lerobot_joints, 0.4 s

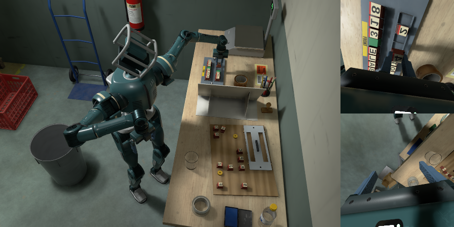R joints 132 53 -104 116 -59 97 -118, 360 -210 346, 0 0 -100, 0 100 0, 110. L joints 77 117 -104 60 109 -71 -112, 54 772 97, 0 0 -100, 79 62 0, 25. Torso joints 500. Base. Camera 1075 -670 1560, -48 43 -76, 69 72 -3
{"right_j1.pos": 132.0, "right_j2.pos": 52.6, "right_j3.pos": -104.3, "right_j4.pos": 115.7, "right_j5.pos": -59.1, "right_j6.pos": 97.0, "right_j7.pos": -118.1, "right_grip.pos": 100, "left_j1.pos": 77.0, "left_j2.pos": 116.8, "left_j3.pos": -104.2, "left_j4.pos": 60.4, "left_j5.pos": 108.6, "left_j6.pos": -71.0, "left_j7.pos": -112.2, "left_grip.pos": 23, "t1.pos": 499.6, "forward.pos": 0.0, "left.pos": 0.0, "turn_left.pos": 0.0}

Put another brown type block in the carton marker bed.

{"right_j1.pos": 132.0, "right_j2.pos": 52.6, "right_j3.pos": -104.3, "right_j4.pos": 115.7, "right_j5.pos": -59.1, "right_j6.pos": 97.0, "right_j7.pos": -118.1, "right_grip.pos": 100, "left_j1.pos": 78.1, "left_j2.pos": 116.2, "left_j3.pos": -105.9, "left_j4.pos": 58.6, "left_j5.pos": 109.2, "left_j6.pos": -70.7, "left_j7.pos": -115.0, "left_grip.pos": 0, "t1.pos": 499.6, "forward.pos": 0.1, "left.pos": -0.1, "turn_left.pos": 0.0}
